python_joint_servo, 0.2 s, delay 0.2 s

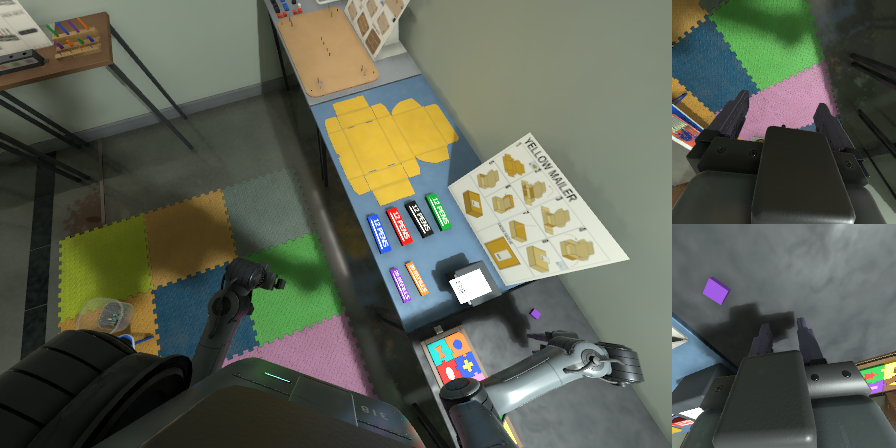R joints 3 10 52 87 29 -98 -13, 260 -629 46, -1 1 -100, -93 -37 0, 37. L joints -41 -3 3 132 -6 -90 1, 200 250 59, 0 0 -100, 0 -100 0, 94. Torso joints 490. Base. Camera 210 15 834, 30 9 -95, 29 -96 0
right.servo_j([0.050, 0.173, 0.905, 1.514, 0.500, -1.707, -0.219])
right.gripper.move(0.037)
left.servo_j([-0.724, -0.048, 0.054, 2.297, -0.097, -1.572, 0.025])
left.gripper.move(0.094)
torso.move(0.490)
base.move(0.000, 0.000, 0.000)

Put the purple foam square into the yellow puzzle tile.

right.servo_j([0.211, 0.275, 0.843, 1.281, 0.281, -1.634, -0.428])
left.servo_j([-0.725, -0.048, 0.054, 2.297, -0.097, -1.571, 0.025])
